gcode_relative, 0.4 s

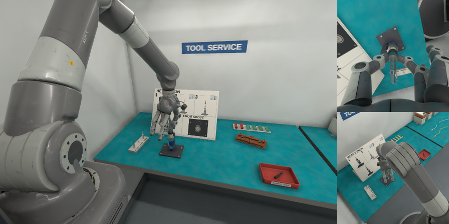R 596 -82 160, 0 1 -100, -87 50 0, 17, tips 0 -21 175, 30 95 176, 0 19 177, -30 94 176. Base. Camera -97 -284 590, 87 26 -43, 26 -96 -5

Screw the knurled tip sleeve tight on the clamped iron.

G91 G1 X0.0 Y0.0 Z0.0 A-0.3 B-0.2 C-3.7 S25.0
M100 (thumb) 0.0 -20.1 6.3
M100 (middle) 0.0 28.4 10.5
